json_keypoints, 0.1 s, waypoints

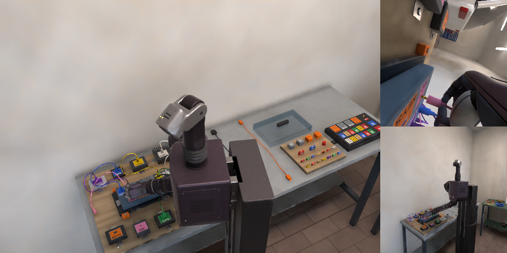R 345 -340 90, 64 -66 -40, 75 65 12, 0, tips 14 30 90, 16 45 92, 5 38 53, -8 36 47, -18 35 43. Base. Camera 77 678 1311, -2 -76 -65, -100 8 -6
{"arm": {"points": [268.4, -260.7, 138.1, 337.6, -346.2, 89.1, 352.5, -333.2, 91.5], "thumb": [13.6, 30.4, 89.8], "index": [15.6, 45.2, 91.9], "middle": [5.3, 37.6, 52.5], "ring": [-8.5, 36.1, 47.0], "little": [-18.3, 35.1, 42.6]}, "base": [0.0, 0.0, 0.000]}

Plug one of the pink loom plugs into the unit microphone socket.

{"arm": {"points": [267.3, -259.9, 136.7, 336.8, -345.2, 87.9, 351.8, -332.2, 90.5], "thumb": [15.0, 35.5, 87.3], "index": [16.6, 39.2, 88.7], "middle": [5.3, 37.3, 53.1], "ring": [-8.0, 34.8, 47.1], "little": [-17.8, 34.4, 43.3]}, "base": [0.6, 0.1, 0.000]}
